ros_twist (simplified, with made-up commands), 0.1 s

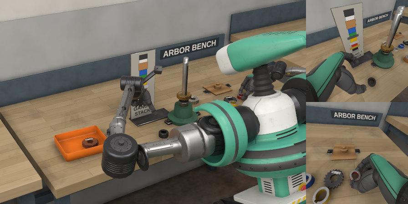R 566 -341 16, 21 44 -87, 90 -43 0, 18, tips 16 23 124, 15 68 125, 6 44 70, -10 40 62, -21 40 56. L 498 192 134, -8 -49 -87, -98 19 -1, 68, tips 15 -5 124, 24 -88 125, 6 -89 125, -10 -40 66, -22 -39 60. Base. Camera -769 1017 957, 74 -49 -47, -54 -84 2

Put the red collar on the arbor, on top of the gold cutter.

right_twist: {linear: {x: -0.007, y: 0.006, z: 0.119}, angular: {x: 0.00, y: 0.00, z: 0.00}}
right_gripper: {position: 0.003}
right_thumb: {thumb_x: -0.013, thumb_y: -0.078, thumb_z: 0.021}
right_index: {index_x: -0.013, index_y: 0.062, index_z: 0.022}
right_middle: {middle_x: 0.000, middle_y: 0.000, middle_z: -0.012}
right_ring: {ring_x: 0.001, ring_y: -0.002, ring_z: -0.026}
right_little: {little_x: -0.005, little_y: -0.002, little_z: -0.015}
left_twist: {linear: {x: 0.000, y: 0.000, z: 0.000}, angular: {x: 0.00, y: 0.00, z: 0.00}}
left_gripper: {position: 0.068}
left_thumb: {thumb_x: 0.000, thumb_y: 0.000, thumb_z: 0.000}
left_index: {index_x: 0.000, index_y: 0.000, index_z: 0.000}
left_middle: {middle_x: 0.000, middle_y: 0.000, middle_z: 0.000}
left_ring: {ring_x: 0.000, ring_y: 0.000, ring_z: 0.000}
left_little: {little_x: 0.000, little_y: 0.000, little_z: 0.000}
cmd_vel: {linear: {x: 0.000, y: 0.000}, angular: {z: 0.00}}
